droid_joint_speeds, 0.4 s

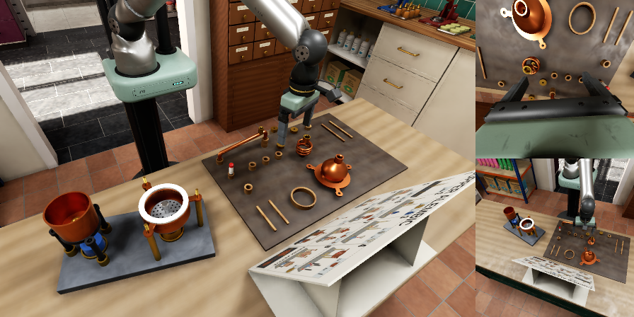R joints -27 50 -4 70 3 58 7, 640 269 143, 5 1 -100, 26 -97 0, 110. Torso joints 583. Base. Camera 1053 -181 588, -61 39 -69, 51 86 4

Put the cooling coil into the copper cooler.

[-0.19, 0.28, 0.02, -0.39, 0.00, 0.20, 0.23, 0.00, 0.000, 0.000, 0.000, 0.000]
